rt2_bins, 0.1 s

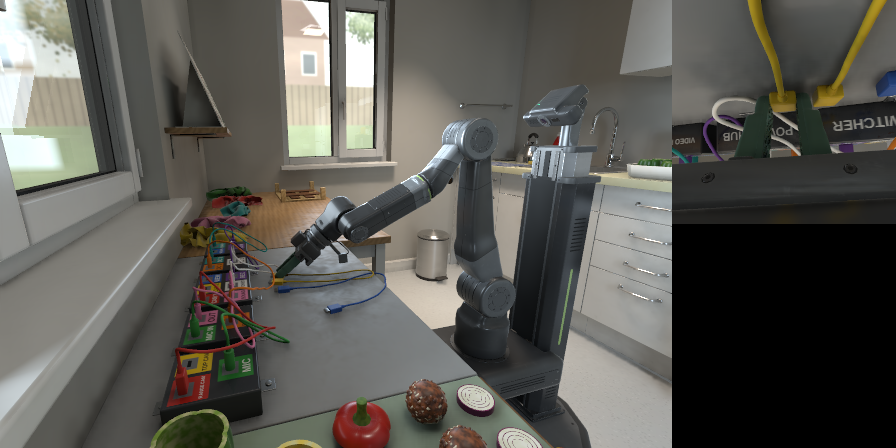R 627 -104 768, 73 -13 -67, 18 98 0, 19. Base. Camera 712 714 1103, -27 -93 -25, -96 28 -2

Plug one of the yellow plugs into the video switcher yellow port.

0 124 130 139 134 127 124 255 128 128 128
